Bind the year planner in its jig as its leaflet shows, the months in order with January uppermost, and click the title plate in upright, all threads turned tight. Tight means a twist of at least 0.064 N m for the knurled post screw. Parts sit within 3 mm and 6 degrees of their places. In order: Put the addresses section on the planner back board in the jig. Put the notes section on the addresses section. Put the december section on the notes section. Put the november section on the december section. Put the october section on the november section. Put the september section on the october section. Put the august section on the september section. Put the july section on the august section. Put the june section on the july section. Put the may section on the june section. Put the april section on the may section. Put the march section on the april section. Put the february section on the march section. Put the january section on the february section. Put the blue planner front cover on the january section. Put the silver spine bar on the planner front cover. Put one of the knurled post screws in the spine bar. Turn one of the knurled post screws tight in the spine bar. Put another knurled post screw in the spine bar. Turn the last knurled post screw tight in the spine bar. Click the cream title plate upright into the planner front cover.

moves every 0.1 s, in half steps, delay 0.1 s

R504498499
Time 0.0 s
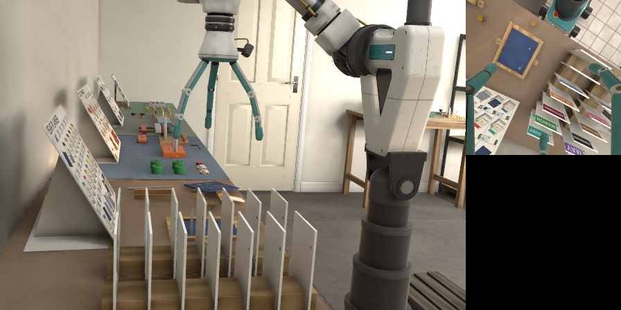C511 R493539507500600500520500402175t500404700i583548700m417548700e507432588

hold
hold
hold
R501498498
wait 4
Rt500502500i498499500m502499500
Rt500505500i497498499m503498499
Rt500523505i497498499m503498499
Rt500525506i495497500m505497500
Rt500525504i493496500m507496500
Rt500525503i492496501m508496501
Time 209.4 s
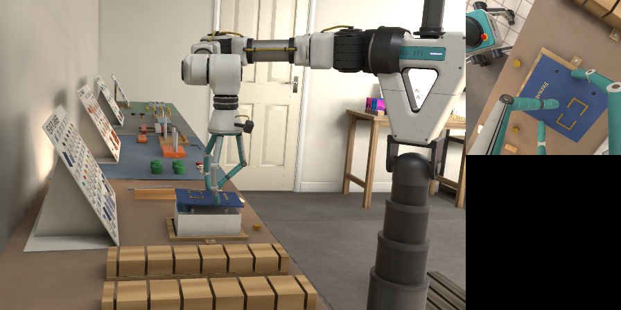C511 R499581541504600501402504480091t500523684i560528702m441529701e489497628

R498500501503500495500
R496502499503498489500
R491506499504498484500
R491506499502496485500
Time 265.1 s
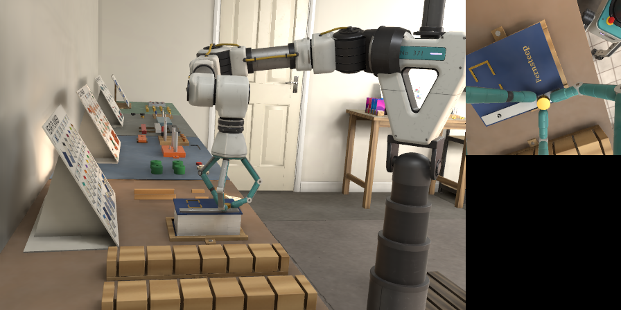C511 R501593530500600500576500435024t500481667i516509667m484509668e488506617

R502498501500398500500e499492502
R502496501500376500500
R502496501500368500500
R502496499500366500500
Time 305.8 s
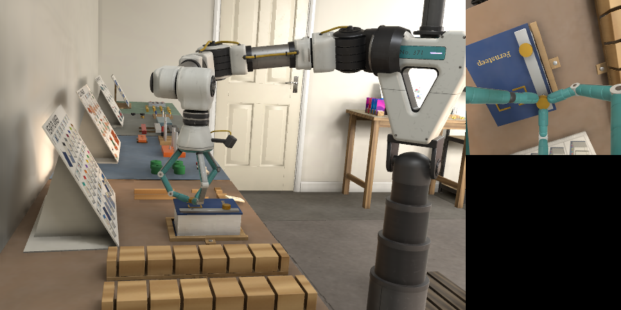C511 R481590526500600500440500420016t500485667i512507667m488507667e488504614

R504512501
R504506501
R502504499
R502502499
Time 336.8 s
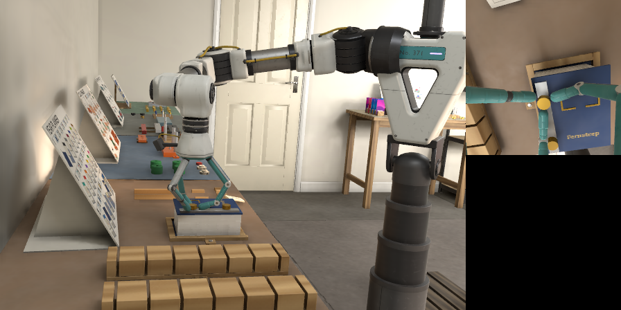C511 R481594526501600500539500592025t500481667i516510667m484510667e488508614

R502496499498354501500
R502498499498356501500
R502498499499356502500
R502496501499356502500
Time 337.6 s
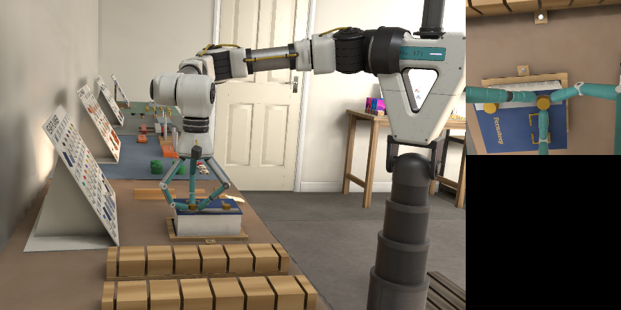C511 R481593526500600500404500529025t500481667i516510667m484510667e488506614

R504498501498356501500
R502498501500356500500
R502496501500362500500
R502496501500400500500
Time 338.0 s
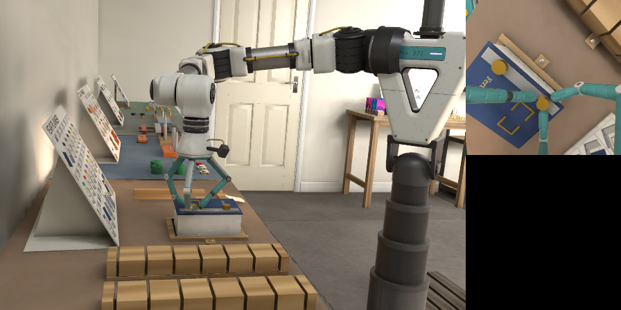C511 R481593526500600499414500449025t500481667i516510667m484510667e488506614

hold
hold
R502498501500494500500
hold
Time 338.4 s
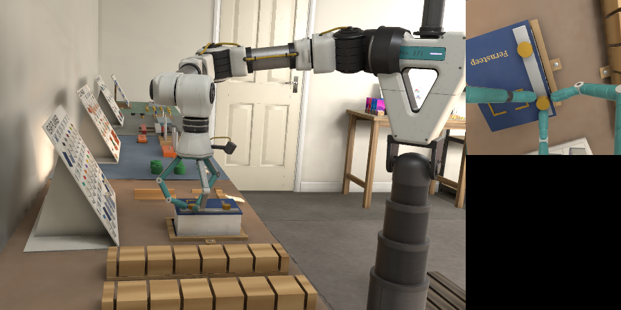C511 R481593526501600500443500418025t500481667i516510667m484510667e488506614

hold
hold
Rt500505500i496497500m504497500
hold
Rt500505500i496497500m504497500
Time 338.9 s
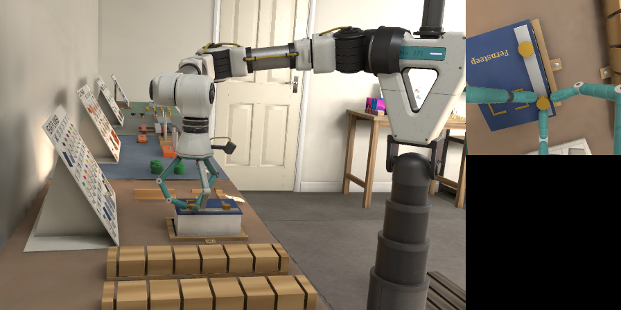C511 R481593526501600500444500417020t500484667i514509667m486508667e488506614

Rt500499500i496498500m500501500
Rt500502499i498499499m503499499
Rt500506496i494496496m507496496
Rt500508496i493496495m509494495
Rm508495495
R504496501500524500500t500506497
R504496501500564500500
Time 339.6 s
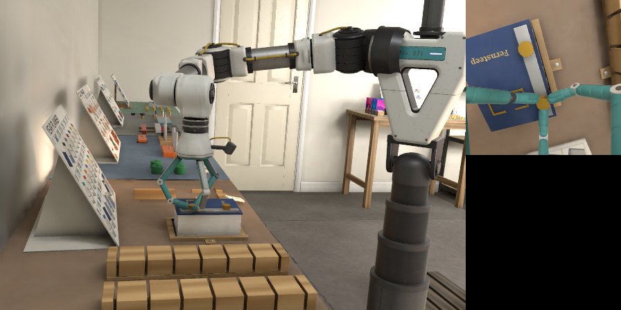C511 R481594526501600500444500417015t500486667i512507667m488507667e488506614

R504496499500602500500
R504496499500624500500e500498500
R504496499500632500500t500507497i492496496m508494495
R502496499500636500500t500508496i491495495m509493494
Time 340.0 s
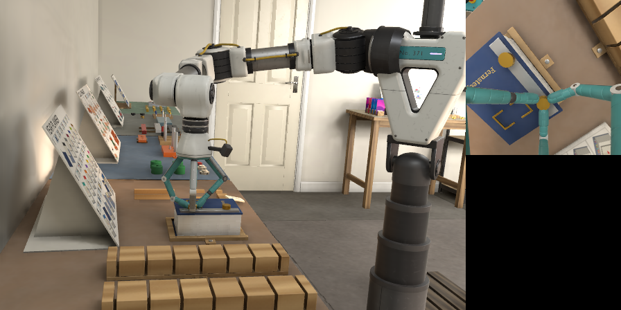C511 R481594526501600500413500452015t500486667i512507667m488508667e488506614

R504496501502636499500t500509495i490494494m511492493
R502496501502636499500t500508495
R504496501502636499500
R504496501501636502500
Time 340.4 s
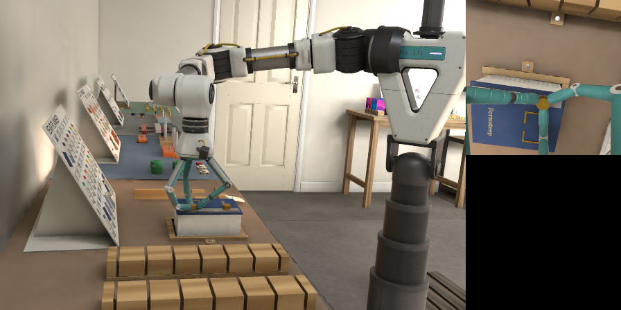C511 R481594526501600500404501527015t500487666i512507667m488507667e488506614

R504496501501636502500
R504496501500636500500e500500500
R504496501500636500500
R504496501500636500500
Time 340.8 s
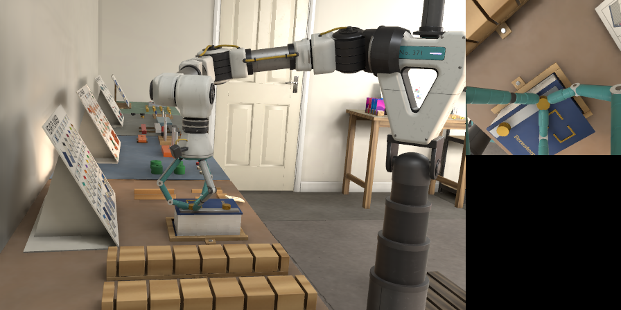C511 R481594526500600500451501587015t500487666i512507667m488507667e488507614

R504496499502636499500
R504494499502636499500
R504494499502636499500
R504494499501636502500
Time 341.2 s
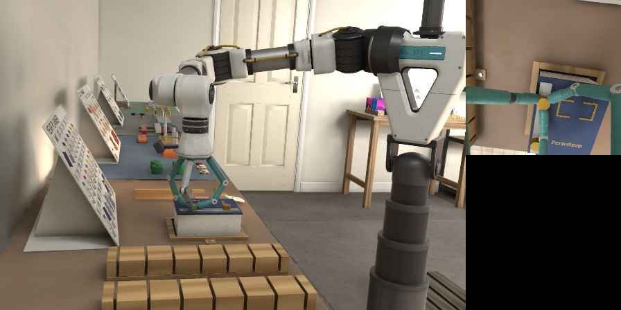C511 R481594526501600500526500596015t500486666i512507667m488507667e488507614

R504494499501636502500
R504494499500636500500e500502500
R504494499500636500500
R504494499500636500500
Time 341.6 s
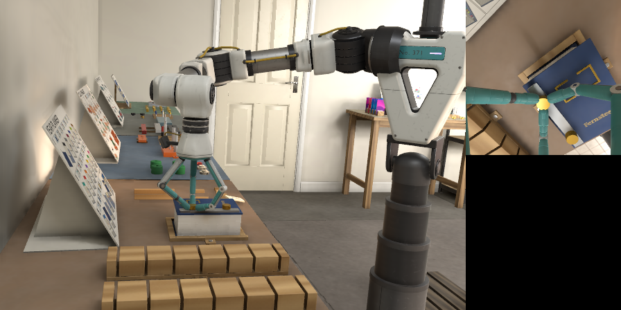C511 R481594526501600500587500550015t500486666i512506667m488507667e488508614

R504494499502636499500
R504494499502636499500t500508496i489496494m510492493
R502494499502636499500t500507497i490498495m507492494e500500500
R504496501500636500500t500505498i490500496m505493496
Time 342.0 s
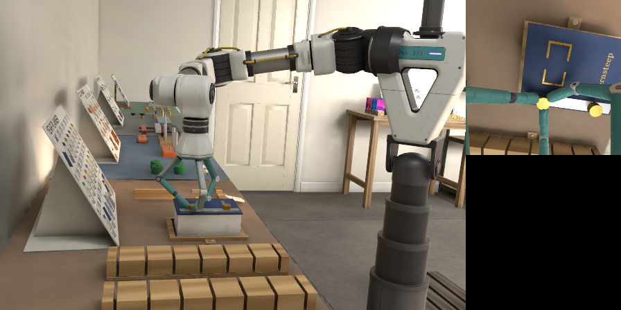C511 R481594526501600500597499474015t500486666i513505667m489508667e488509614

R504496501501612502500t500506497i489500495
R504496501500572500500t500507496i488499494m506492495
Rt500509495i488498494m507490494
Ri487498494m507489494
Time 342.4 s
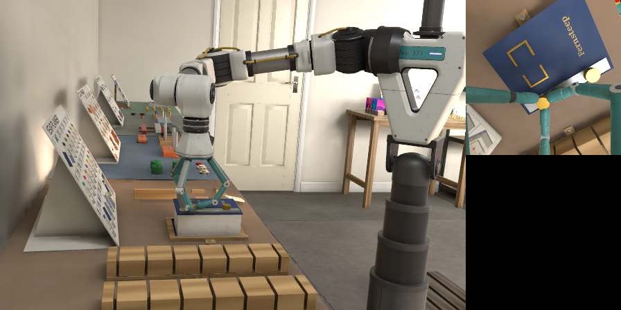C511 R481594526500600499561499421015t500485667i513505667m490509667e488509614

hold
Rm507489494
hold
hold
Ri487499494m506488494
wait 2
R502496501502546501500
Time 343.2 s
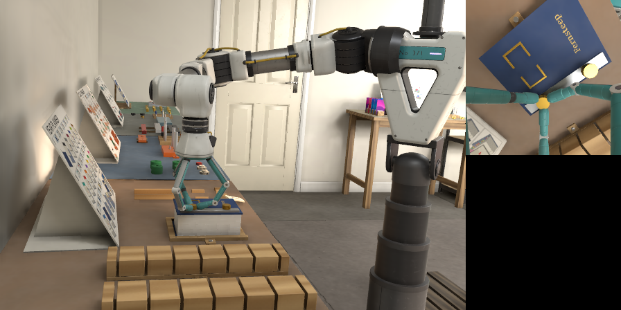C511 R481594526501600499558499418015t500486667i513506667m489507667e488509614

R502496501502586501500
R504496501501582502500
R502496501500550500500
hold
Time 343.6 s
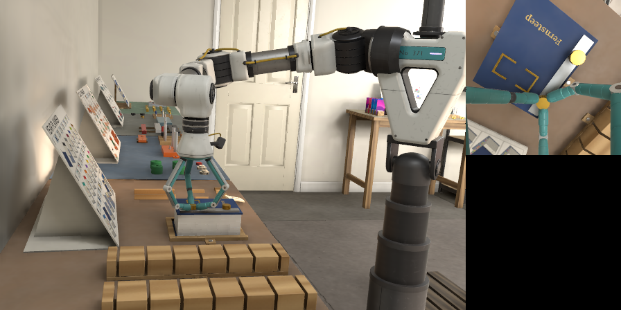C511 R481593526500600500525499403015t500486667i513505667m488507667e488509614

R504496501500508500500
hold
hold
Ri488499494m507488494
Rt500505498i494499497m504494497
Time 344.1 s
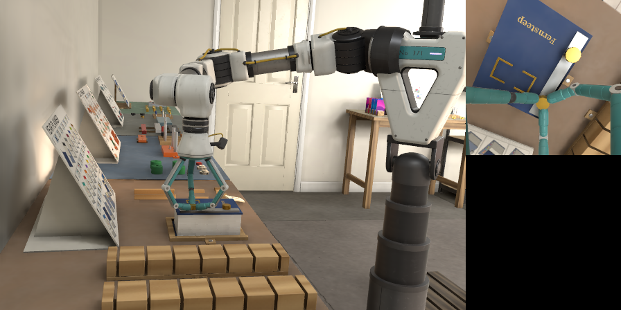C511 R481593526501600499519499402015t500485667i511506667m488507667e488510614

Rt500499500i500499500m501500500
Ri501500500m499500500
Rt500498500i502501500m499501500
Rt500498500i502502500m498500500
Rt500497500i502502500m498501500
Rt500492500i508505500m492504500
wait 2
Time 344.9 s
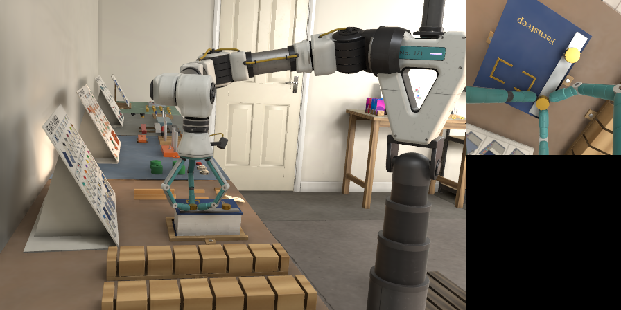C511 R481593526501600499519499402026t500480667i516509667m484510667e488510614

hold
R506482513501498502500
R513458536499494504500
R524448572500490506500
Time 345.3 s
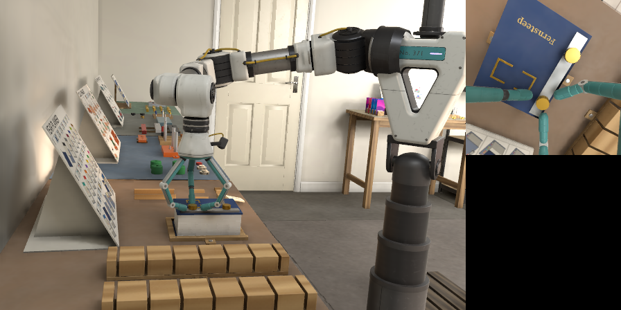C511 R482593526500600500519500402037t500475667i521512667m478513668e488509615

R538466610499486511500
R547488634500482513500
R552504647500480513500
R553508651500480513500
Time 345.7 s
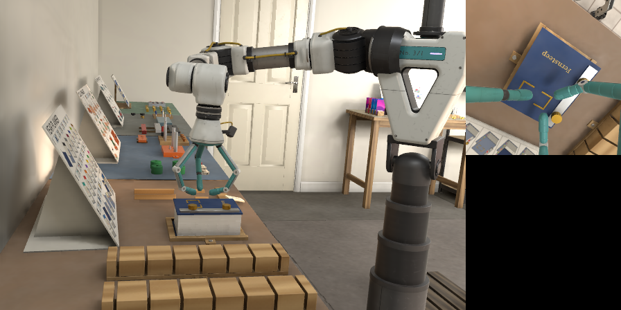C511 R486587541495600499526500404037t500475667i522512667m478513668e490504630

R555510652502480512500
R555510652502480512500
R555510652502480512500e576424631
R555508651500480513500e589416627
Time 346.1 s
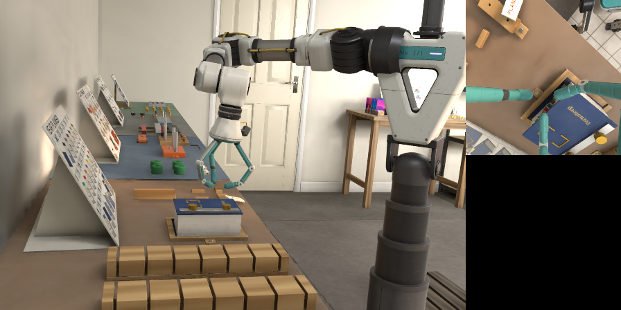C511 R494589566487599497537503407037t500475667i522512667m478513668e498494654

R555508651500480515500e602416621
R551516639500480513500
R545530618501484510500
R532530582500488506500
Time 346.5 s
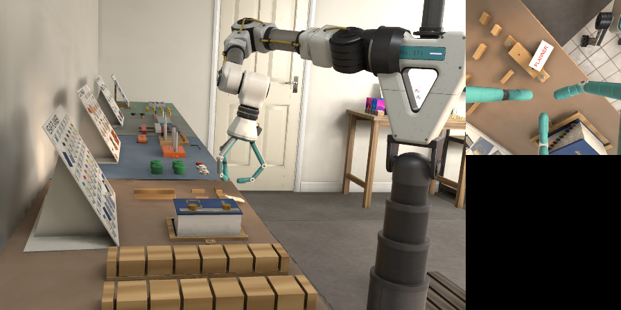C511 R502592591479598495548506412037t500475667i522512667m478513668e514480674

R518520545
R508508519
hold
hold
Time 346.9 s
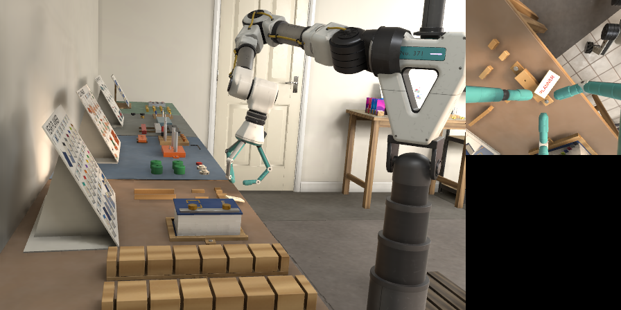C511 R505596602476597494552507415037t500475667i522512667m478513668e521474679

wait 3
R501498498
R501500498
hold
hold
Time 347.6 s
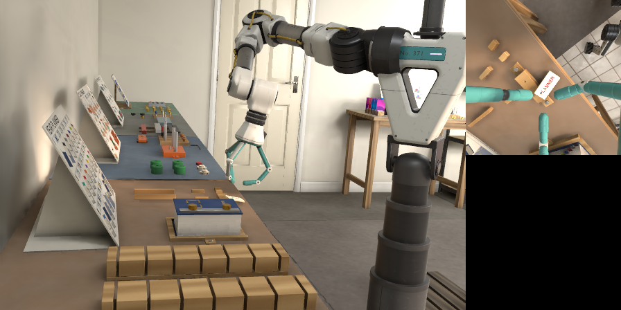C511 R505596602477597494552507415037t500475667i522512667m478513668e521475679

hold
R508522498499506502500t500497500i503502500m497501500
R511546496497512503500
R511560495495512504500t500497500
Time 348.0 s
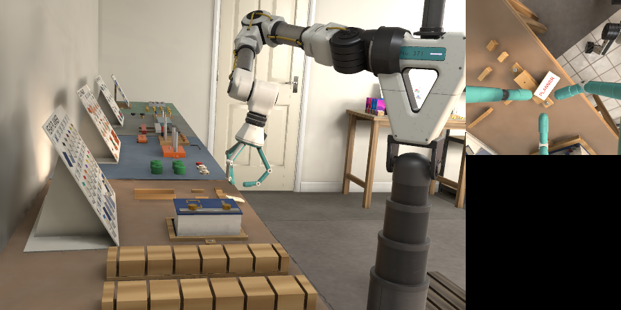C511 R505598601476597494550507414040t500473667i523513667m477513668e520475679

R503558495497508503500
R499544498
R498530499
R499516498
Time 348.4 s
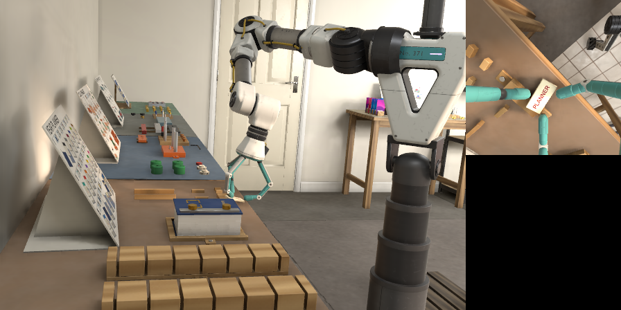C511 R506607601474596493546506412044t500471667i524514667m476514668e514480674

hold
hold
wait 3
R504500499
hold
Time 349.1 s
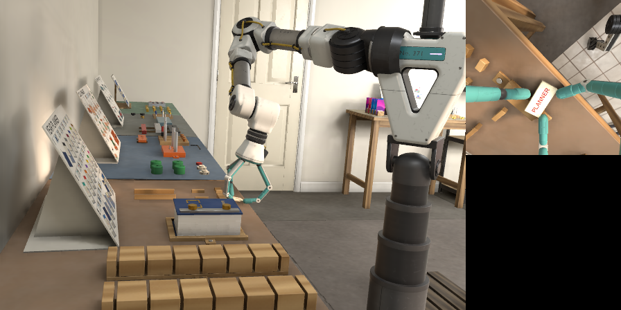C511 R505609601474596493546506412044t500471667i524514667m476514668e513482673

hold
R502498499
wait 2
Rt500505500i496498501m505498500
hold
Rt500505500i496498500m504498500
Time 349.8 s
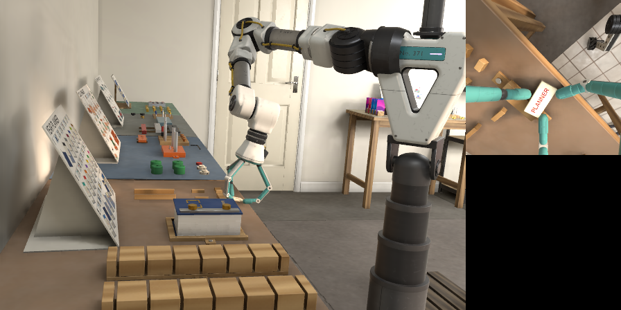C511 R505609601474596493546506412039t500474667i523513667m478513668e513482673

Rt500500501i495497500m504497500
Rt500499500m504497500
Ri496497500m504497500
Ri495497499m505497499
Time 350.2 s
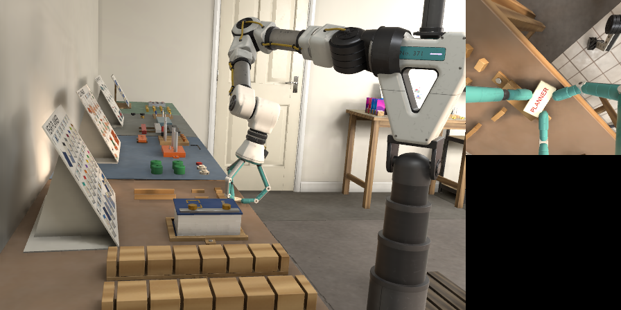C511 R505609600474596493546506412032t500474668i518511668m482511668e513482673

Ri495497500
Rm505497500
Ri496497500m504497500
Ri495496499m500499500
Ri495496499
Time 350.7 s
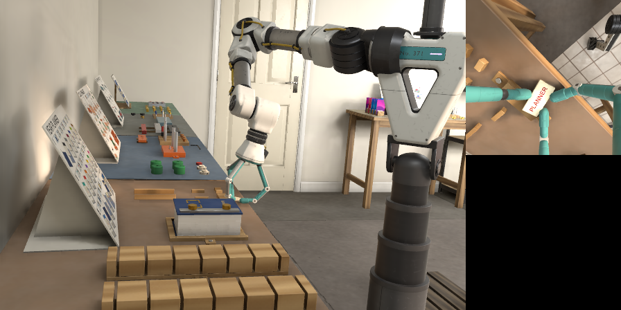C511 R505609600474596493546506412027t500473668i514509669m486509668e513482673

Rt500501499i495496499
Ri495496499
Ri495496499
Rt500501500i495495499
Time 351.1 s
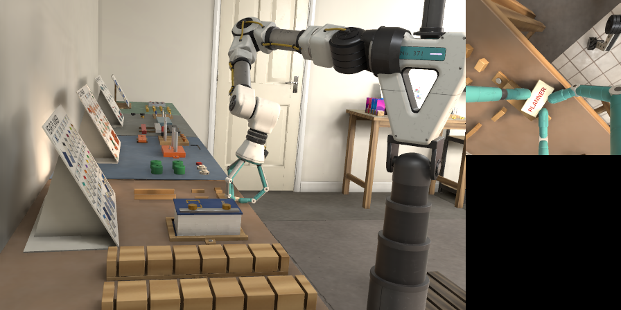C511 R505609601474596493546506412026t500472668i511508669m485508668e513482673

Ri495495499
Ri495495499
Rt500501499i495495498
Rt500498500i494495498
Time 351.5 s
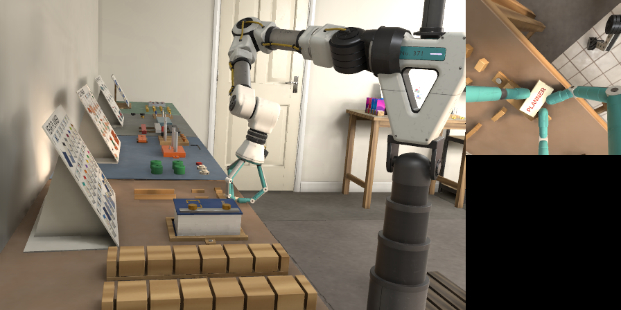C511 R505609601474596493546506412025t500471668i508507670m485508668e513482673

Rt500501499i497496496m503498498
Rt500505498i496495495m506497497
hold
Rt500506497i496496497
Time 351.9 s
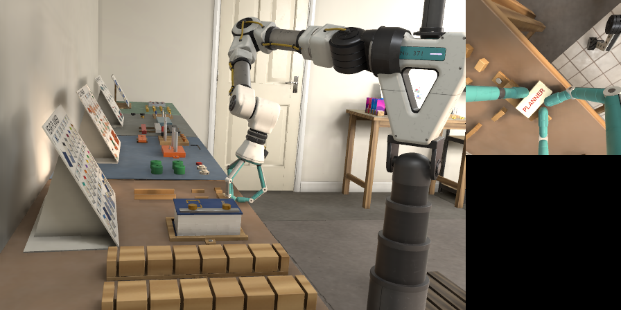C511 R505609601474596493546506412022t500469668i505505667m488507666e513482673

hold
hold
R502492499
R502484499
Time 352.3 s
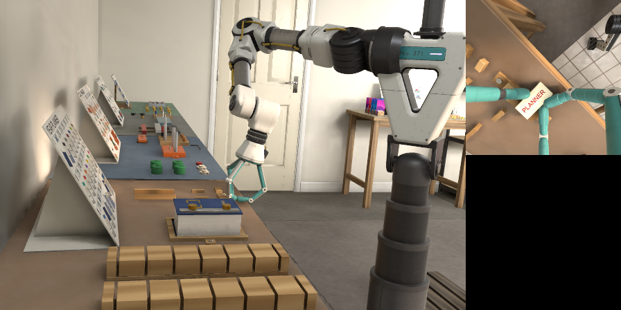C511 R505609601474596493546506412018t500471667i503505666m491505665e513482673

R502478499t500503500i497495499m501499500
R504476499t500503499m502499500
R502482499t500504499
R502488499
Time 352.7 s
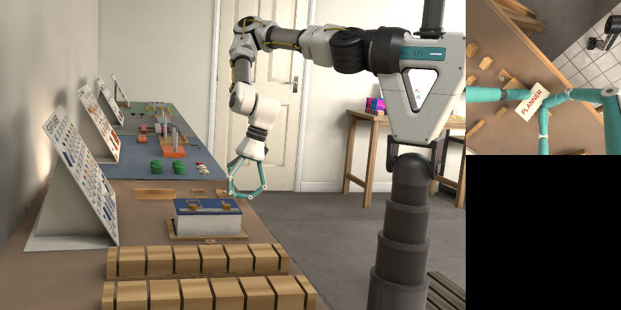C511 R505606601474596493546506412015t500472667i502503666m491505665e514480674

Ri497496498m502499499
hold
hold
hold
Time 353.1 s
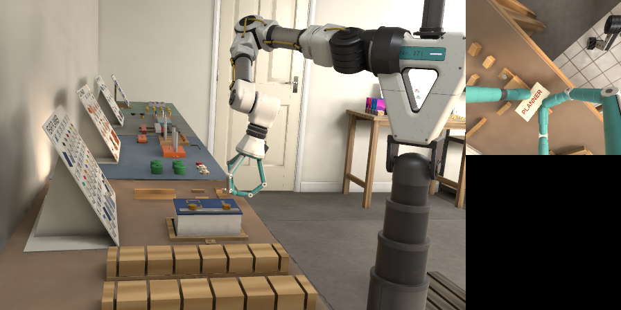C511 R505605601474596493546506412014t500473667i502503666m491505666e515480675

hold
R500474494501496502500
R497450482502490501500
R488444460509474503500
R479454438514458506500
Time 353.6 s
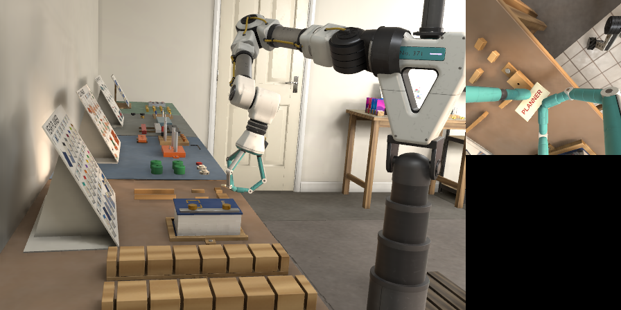C511 R505600599474596493549507413014t500473667i502503666m491504665e516479676

R471470419519446509500
R466478410519440509500
R467482408521438508500
R467482408522438510500
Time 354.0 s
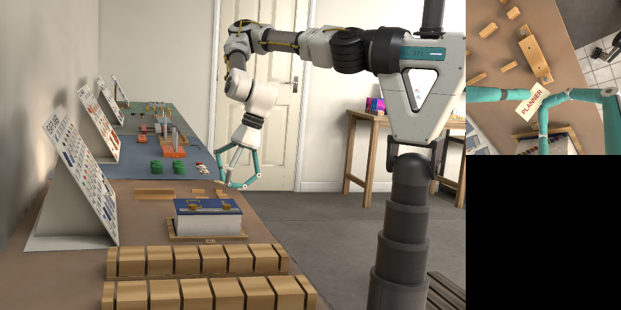C511 R499595586472596495572518433014t500473667i502503666m491504665e509484669

R467482408521438508500
R467482406523438508500
R465482406526440504500
R465482406530440501500
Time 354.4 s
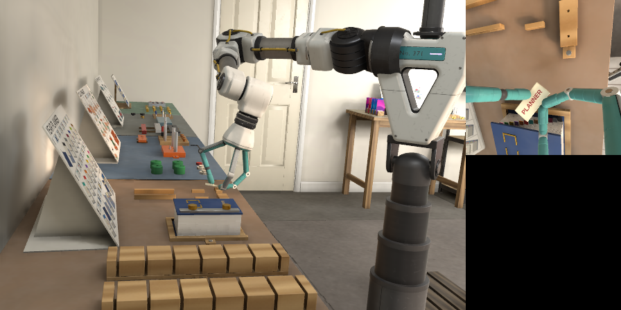C511 R493593571469595497590528466014t500473667i502503666m491504665e500493657

R467484406531442499500
R467484406531442499500e464538396
R467484408531442499500
R469486411529444499500
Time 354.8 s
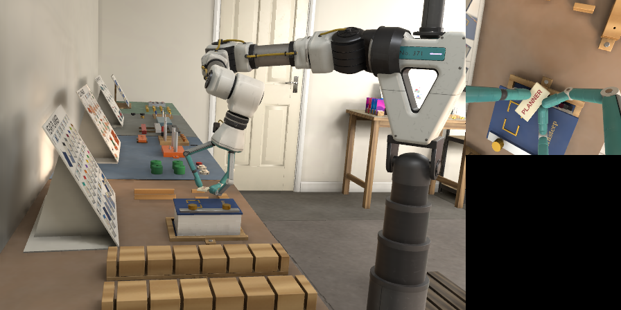C511 R487591556470595504595530503014t500473667i502503666m491504665e493502640

R474500429523454501500
R482514449517466501500
R491516471
hold
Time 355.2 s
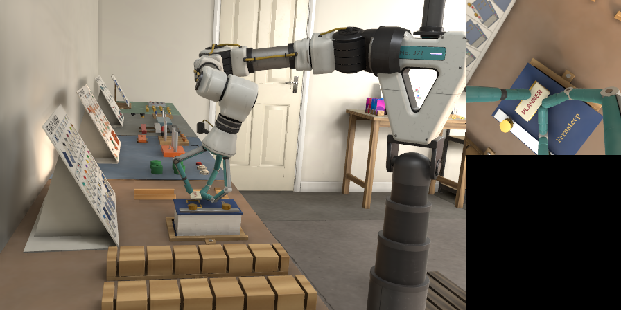C511 R482591545469595509591527531014t500473667i502503666m491504665e489506625

hold
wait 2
R502498501500500500500
R502498501499500498500
R503500503501498489500
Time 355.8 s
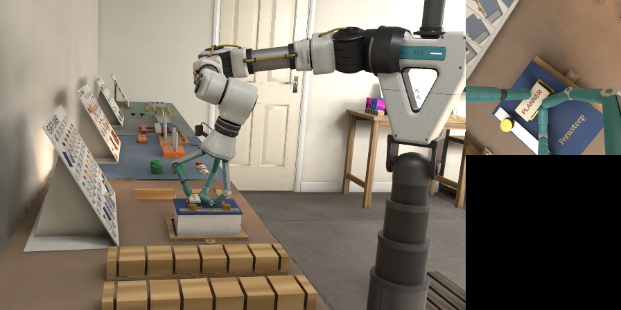C511 R482592544468594509591527533014t500473667i502503666m491504665e489507623

R503504503502498480500
R501506504502498480500
R501506502
R502504501
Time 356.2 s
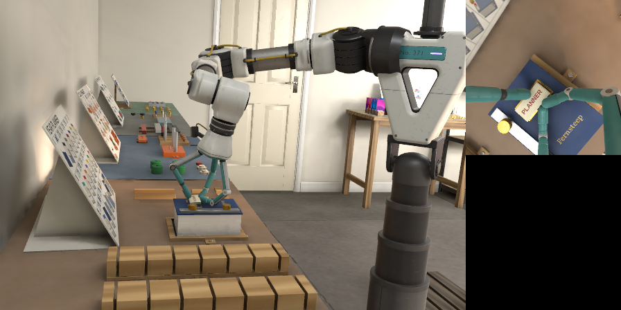C511 R482593544476597510592519534014t500473667i502503666m491504665e489507624

R504504501
hold
hold
hold
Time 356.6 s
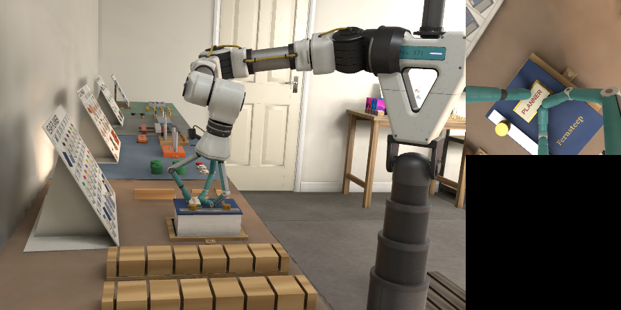C511 R482594544478597510592517534014t500473667i502503666m491504665e489507624

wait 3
R504496501
R505496503
hold
R502496501
hold
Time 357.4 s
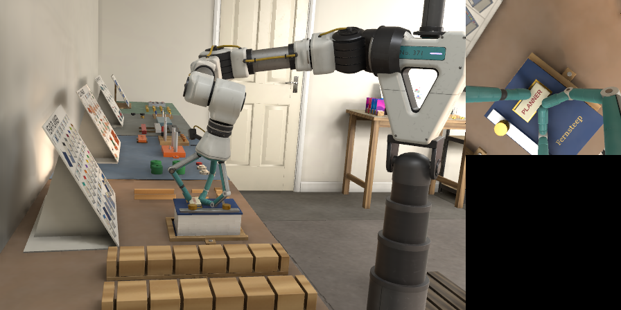C511 R483594544478597510592517534014t500473667i502503666m491504665e489507624

hold
R502498499500504500500
R499498498500506500500
hold
hold
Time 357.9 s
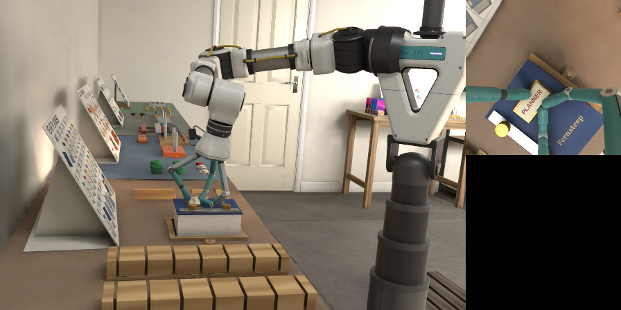C511 R482594544479597510593517532014t500473667i502503666m491504665e489507624

hold
hold
Rt500503499i504500500m497502500
Rt500501500i515506501m489507502
Rt500498501i522511501m484510502
